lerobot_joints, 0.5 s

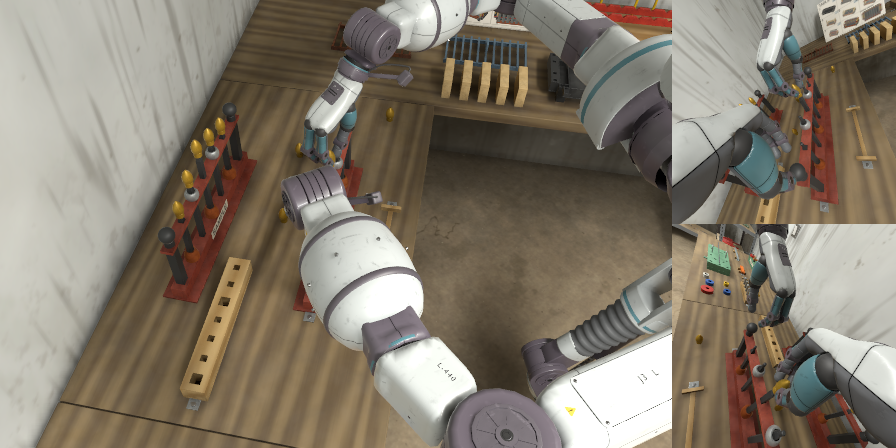R joints 61 83 -30 123 83 -60 7, 601 -370 264, 2 0 -100, 86 51 1, 10, tips 21 43 152, 35 73 154, 9 73 154. L joints 119 21 -94 97 95 -50 -5, 668 -185 254, 1 0 -100, -18 98 0, 34, tips 22 -31 153, 34 -85 155, 9 -85 154. Torso joints 452. Camera 724 554 1172, -9 -63 -77, -99 15 0
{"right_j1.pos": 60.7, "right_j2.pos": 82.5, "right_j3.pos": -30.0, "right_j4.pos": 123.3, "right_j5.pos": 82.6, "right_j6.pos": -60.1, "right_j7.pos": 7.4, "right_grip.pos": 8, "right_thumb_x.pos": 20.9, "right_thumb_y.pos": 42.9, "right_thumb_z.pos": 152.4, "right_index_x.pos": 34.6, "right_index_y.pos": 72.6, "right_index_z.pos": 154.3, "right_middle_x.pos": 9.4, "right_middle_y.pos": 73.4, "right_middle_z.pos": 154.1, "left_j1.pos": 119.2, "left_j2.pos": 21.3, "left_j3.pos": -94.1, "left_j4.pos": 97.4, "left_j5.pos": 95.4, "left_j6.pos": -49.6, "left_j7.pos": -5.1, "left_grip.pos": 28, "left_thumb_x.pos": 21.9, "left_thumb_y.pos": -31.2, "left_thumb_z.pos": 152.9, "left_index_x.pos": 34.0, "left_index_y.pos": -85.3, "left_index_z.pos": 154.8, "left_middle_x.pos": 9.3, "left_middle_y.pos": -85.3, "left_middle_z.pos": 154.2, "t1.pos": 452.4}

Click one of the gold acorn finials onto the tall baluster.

{"right_j1.pos": 59.6, "right_j2.pos": 82.3, "right_j3.pos": -30.7, "right_j4.pos": 122.9, "right_j5.pos": 81.9, "right_j6.pos": -59.0, "right_j7.pos": 7.0, "right_grip.pos": 0, "right_thumb_x.pos": 25.8, "right_thumb_y.pos": 71.8, "right_thumb_z.pos": 141.1, "right_index_x.pos": 31.0, "right_index_y.pos": 56.9, "right_index_z.pos": 148.3, "right_middle_x.pos": 8.3, "right_middle_y.pos": 59.7, "right_middle_z.pos": 148.0, "left_j1.pos": 119.2, "left_j2.pos": 21.0, "left_j3.pos": -94.0, "left_j4.pos": 96.9, "left_j5.pos": 95.6, "left_j6.pos": -49.7, "left_j7.pos": -5.4, "left_grip.pos": 28, "left_thumb_x.pos": 21.7, "left_thumb_y.pos": -31.2, "left_thumb_z.pos": 152.9, "left_index_x.pos": 33.2, "left_index_y.pos": -85.2, "left_index_z.pos": 153.9, "left_middle_x.pos": 9.3, "left_middle_y.pos": -85.2, "left_middle_z.pos": 154.2, "t1.pos": 451.5}
